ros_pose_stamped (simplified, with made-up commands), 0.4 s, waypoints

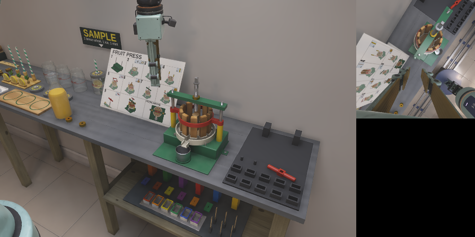R 747 -34 278, 0 -2 -100, -90 -44 1, 42. Camera -55 -586 737, 72 41 -56, 48 -88 -2
pose: {position: {x: 0.7474, y: -0.0338, z: 0.2776}, orientation: {x: 0.849, y: -0.529, z: 0.005, w: 0.007}}
gripper: {position: 0.0419}

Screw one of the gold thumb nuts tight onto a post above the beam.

pose: {position: {x: 0.7180, y: 0.0957, z: 0.2060}, orientation: {x: 0.930, y: -0.367, z: 0.001, w: 0.002}}
